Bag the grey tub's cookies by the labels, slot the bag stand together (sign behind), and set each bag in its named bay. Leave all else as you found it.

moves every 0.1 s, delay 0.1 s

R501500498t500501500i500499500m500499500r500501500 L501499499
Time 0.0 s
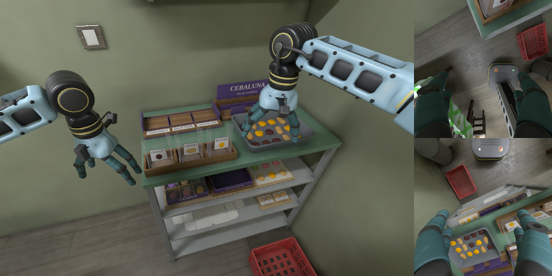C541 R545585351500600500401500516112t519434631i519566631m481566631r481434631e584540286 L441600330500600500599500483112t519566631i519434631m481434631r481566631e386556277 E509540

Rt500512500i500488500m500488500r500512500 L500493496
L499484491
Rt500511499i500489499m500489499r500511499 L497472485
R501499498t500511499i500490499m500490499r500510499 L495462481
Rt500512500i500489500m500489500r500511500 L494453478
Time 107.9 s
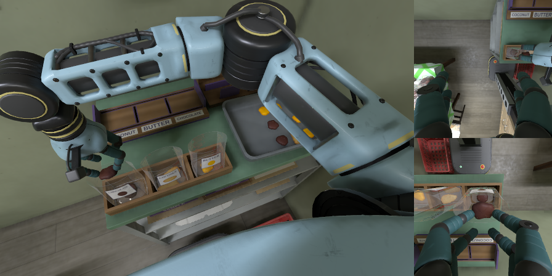C557 R445602296500600500406500465029t518478631i519523630m481517630r481483630e520545313 L404553270500600500594500534112t519566631i519434631m481434631r481566631e381533206 E480557

hold
hold
hold
R503499500
hold
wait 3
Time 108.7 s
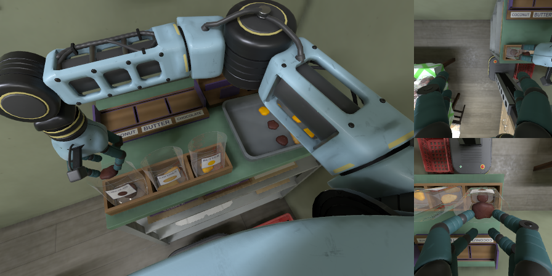C557 R446602296500600500406500465029t518478631i519523631m481517630r481483630e520544314 L404553270500600500594500534112t519566631i519434631m481434631r481566631e381533206 E480557

Rt500501500i500498500
Rt500499500i500499500
Rt500498500i500502500m500502500r500498500
Rt500496500i500504500m500505500r500495500
Rt500493500i500508500m500511501r500489501
Ri500505500m500510501r500490501
Rm500508501r500492501
hold
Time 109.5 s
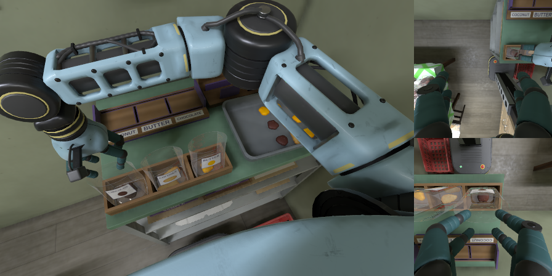C557 R446602296500600500406500465042t518471631i519529631m481526631r481474631e520544314 L404553270500600500594500534112t519566631i519434631m481434631r481566631e381533206 E480557

Rm500503500
hold
Rr500499500
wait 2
R505489501500502500500
R511480504501504500500
R525478511502510499500
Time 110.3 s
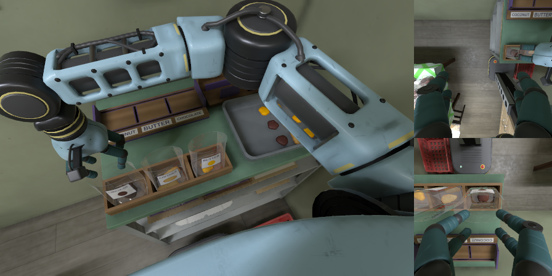C557 R446602296500600500406500465043t518470631i519530631m481530631r481470631e521544314 L404553270500600500594500534112t519566631i519434631m481434631r481566631e381533206 E480557

R539485517504515499500t500501500r500501500
R551492523504520498500t500503500i500496500m500496500r500505500e543490518
R557496526505522497500i500497500m500497500r500503500e548490517
R560498527505524497500i500496500m500495500r500504500e549491514
R560499527505524496500t500500501i500500501m500499500r500501500e550492511
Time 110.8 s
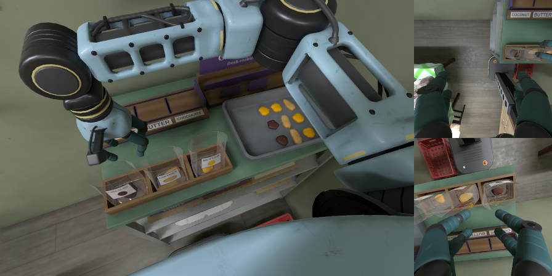C558 R463596304502600505401503488038t518473631i519527631m481528631r481473631e538539321 L404553270500600500594500534112t519566631i519434631m481434631r481566631e381533206 E480557

R560499527505524496500t500503500i500496500m500496499r500504499
R560499527505524496500t500501500i500500501m500501500r500499500
R560498527505525496500m500501500
R560499527505525496500t500499500i500501500
R560499527505524497500
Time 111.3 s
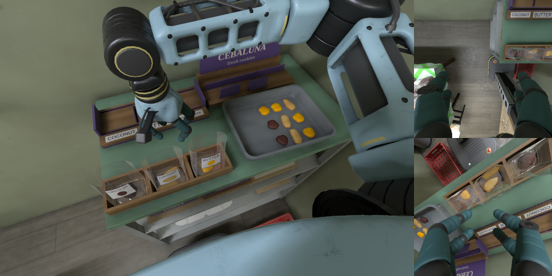C558 R487595316509599510403507523036t518474631i519526632m481526631r481474631e560537323 L404553270500600500594500534112t519566631i519434631m481434631r481566631e381533206 E480557

R560499528505524497500e550498493
R560499528506524496500
R560500528506524496500
R560504527505524496500
R560508527505524497500
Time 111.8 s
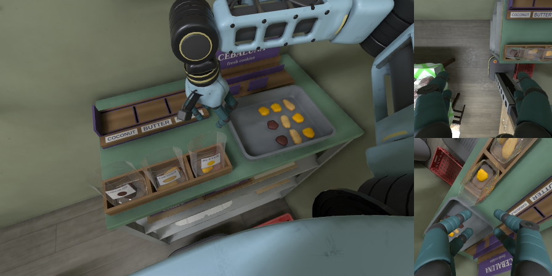C558 R508595326516598513414507551036t518473631i519526631m481526631r481474631e576537320 L404553269500600500594500534112t519566631i519434631m481434631r481566631e381533206 E480557

R560514527505525496500
R559520527506525496500
R558527526506524496500e535514482
R557532526506524496500e532515482
R556537525505523497500e527515483
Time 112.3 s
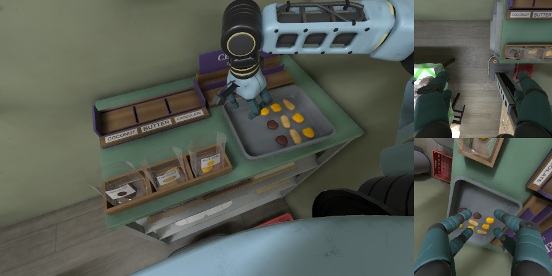C558 R532601337524596513437506577036t518473631i519526631m481526631r481474631e593543313 L404553270500600500594500534112t519566631i519434631m481434631r481566631e380533206 E480557

R554540523505522497500
R551540521505521497500
R546538519505519497500
R539532516504516497500
R531526513504512498500
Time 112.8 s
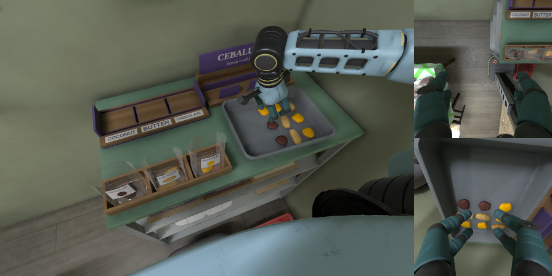C558 R553617347532594510464502593036t518473631i519526631m481526631r481474631e602549307 L404553270500600500594500534112t519566631i519434631m481434631r481566631e380533206 E480557

R520516508
R510507504502504499500
hold
hold
R500500499500500500500
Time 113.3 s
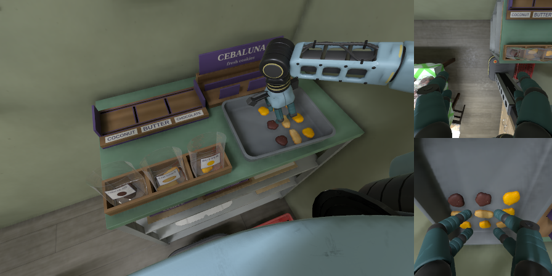C558 R561623351535593509475500597036t518473631i519526631m481526631r481474631e604552305 L404553270500600500594500534112t519566631i519434631m481434631r481566631e380533206 E480557

hold
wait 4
R499499499
hold
hold
hold
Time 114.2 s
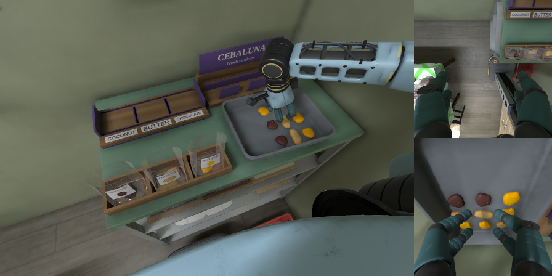C558 R561623350535593509475500597036t518473631i519526631m481526631r481474631e604552305 L404553270500600500594500534112t519566631i519434631m481434631r481566631e380533206 E480557

R500500499
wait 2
R505509501
R510518502500499500500
R511526502
R509528501
R505526501
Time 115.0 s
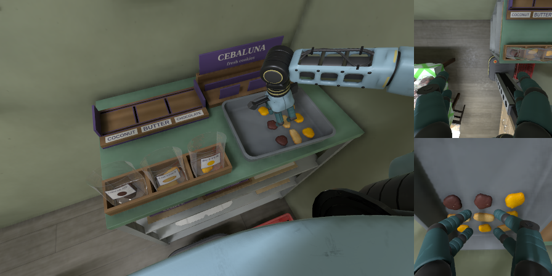C558 R564629351535593509474500597036t518473631i519526631m481526631r481474631e604553305 L404553270500600500594500534112t519566631i519434631m481434631r481566631e380533206 E480557

R503522500i500499500r500501500
R501515499t500503499i500495499m500496499r500505499
R500509499t500502500i500499500m500498500r500502500
R500504499t500503499i500496499m500496499r500504499
Rt500499500i500501500m500501500r500499500e499497502
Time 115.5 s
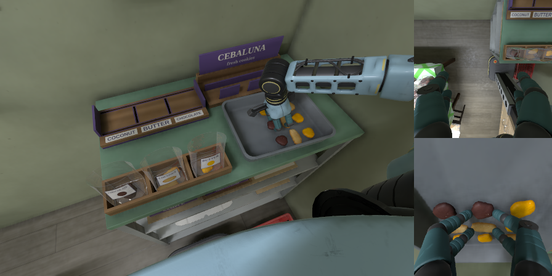C558 R564637352535593509474500597032t518476631i519523631m481524630r481477631e603555306 L404553270500600500594500534112t519566631i519434631m481434631r481566631e380533206 E480557

Rt500500501m500500501
Rt500503501i500497501m500497501r500504501
Rr500504501
Rt500505500i500496500m500495500r500504500
Rt500501500i500499500m500495500r500505500
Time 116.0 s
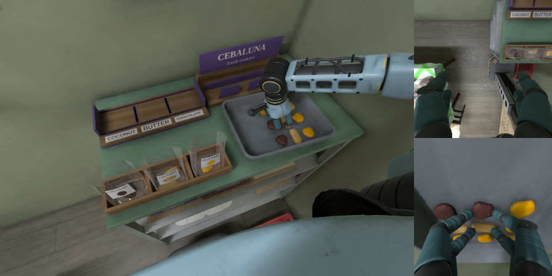C557 R564636352534593509474500596029t518477631i519523631m481521631r481480631e603554307 L404553270500600500594500534112t519566631i519434631m481434631r481566631e381533206 E480557

Rm500495500
Rt500504499i500495499m500497499r500504499
hold
R501500499i500494499m500499499r500502499
R501498499
R501495499
R501492499
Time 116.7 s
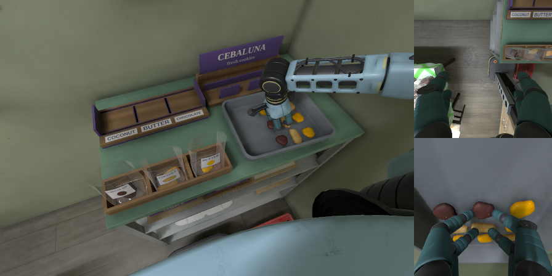C557 R564636352534593509474500597028t518478631i519523631m481516630r481485630e603554306 L404553270500600500594500534112t519566631i519434631m481434631r481566631e380533206 E480557

R500487499
R500484499
R500487499
hold
hold
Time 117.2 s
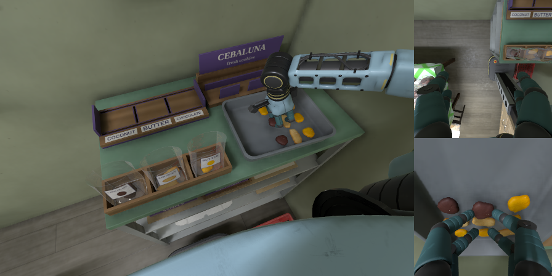C557 R564631352535593510474500596028t518478631i519523631m481516630r481485630e604553305 L404553270500600500594500534112t519566631i519434631m481434631r481566631e380533206 E480557

hold
hold
R500487499
R500474499
R496459497500498501500
R491451494499496501500
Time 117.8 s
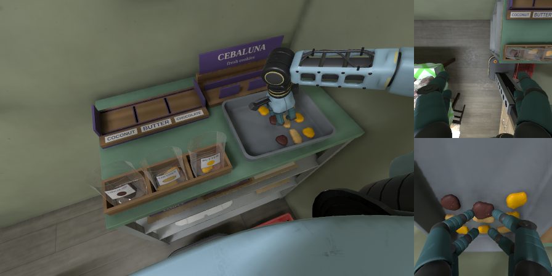C558 R564628352535593509474500596028t518478631i519523631m481516630r481485630e605552304 L404553270500600500594500534112t519566631i519434631m481434631r481566631e380533206 E480557

R479447489498491501500
R468448484497487501500e494483505
R457453480496483501500
R450459477495480502500
R446464474495478502500
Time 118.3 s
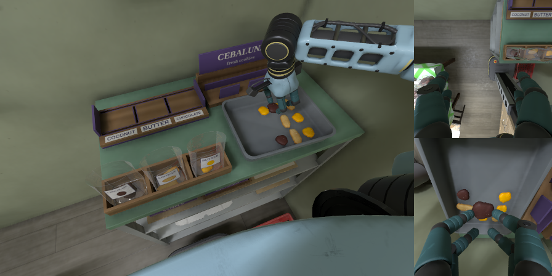C558 R553606347531594512459502591028t518478631i519523631m481516630r481485630e603546306 L404553270500600500594500534112t519566631i519434631m481434631r481566631e380533206 E480557

R444468473494477502500
R443472472494477503500
R443476472494477503500e465481520
R442481471494477503500
R442485471495476503500
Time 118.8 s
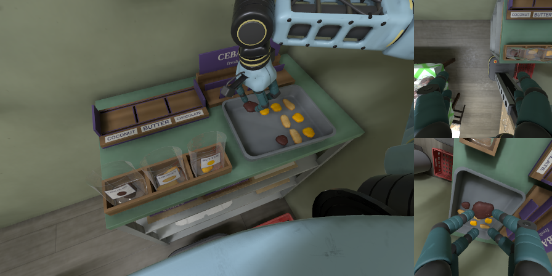C558 R533595337525596514435506575028t518478631i519523631m481516630r481485630e594540312 L404553270500600500594500534112t519566631i519434631m481434631r481566631e380533206 E480557

R442490471494476503500
R442494471494476503500
R441497471494477504500e452493514
R441500470494477504500e451493511
R441501470494477504500
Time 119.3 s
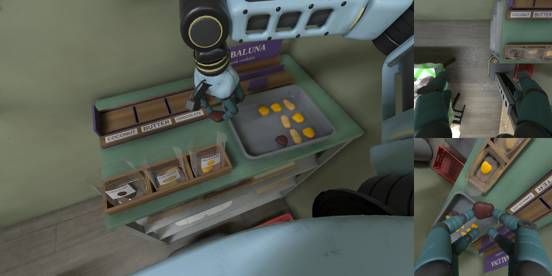C558 R506591325516598513412508546028t518478631i519523631m481516630r481485630e572535320 L404553270500600500594500534112t519566631i519434631m481434631r481566631e381533206 E480557

R441501470494476504500
R441501470494476504500
R442502470495476504500
R442502470495477504500
R442502471495477504500e447504494
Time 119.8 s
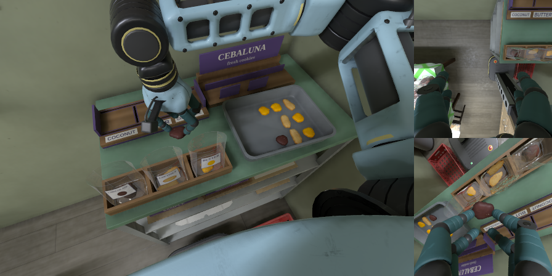C558 R482591313509599509401507514028t518478631i519523631m481516630r481485630e551535322 L404553270500600500594500534112t519566631i519434631m481434631r481566631e381533206 E480557

R441502470494477504500e447505491
R441502471495476504500e446506487
R442503470495476504500e446509484
R444505471495477504500e450512482
R452513475495481503500e457513482
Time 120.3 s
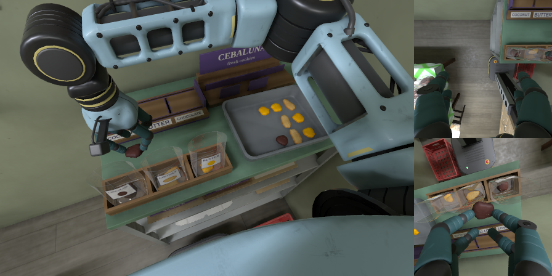C558 R458592302503600504402504481028t518478631i519523631m481516630r481485630e529538317 L404553270500600500594500534112t519566631i519434631m481434631r481566631e381533206 E480557

R463522481496485503500
R478528488498491502500
R490527494
R498519497
hold
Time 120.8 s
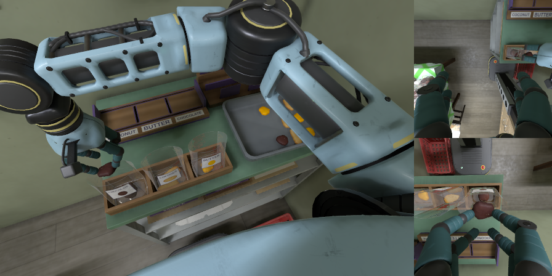C557 R446600296501600500406501465028t518478631i519523631m481516630r481485630e521543313 L404553270500600500594500534112t519566631i519434631m481434631r481566631e381533206 E480557

R501503499
hold
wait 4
R502499500
hold
hold
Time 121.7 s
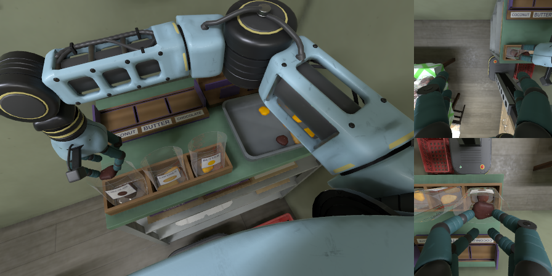C557 R446602296500600500406500465028t518478631i519523631m481516630r481485630e520544313 L404553270500600500594500534112t519566631i519434631m481434631r481566631e381533206 E480557

R502499499t500502500i500497499
Rt500501500i500501500
Rt500498500i500502500m500502500r500498500
Rt500496500i500504500m500505500r500495500
Rt500490500i500509500m500512501r500487501
Rt500493500i500506500m500511501r500488501
